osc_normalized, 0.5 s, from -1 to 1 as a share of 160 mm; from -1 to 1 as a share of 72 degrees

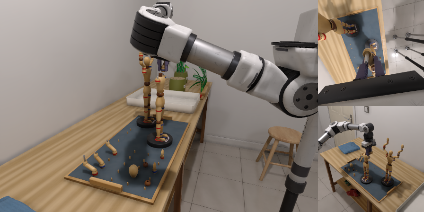R 656 -287 353, -1 -2 -100, -100 -2 1, 18. Base. Camera 395 523 486, 30 -89 -34, -94 -33 1

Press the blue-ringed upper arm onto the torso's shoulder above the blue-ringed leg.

[0.001, -0.011, -0.045, 0.009, 0.010, 0.000, 1.00, 0.000, 0.000, 0.000]
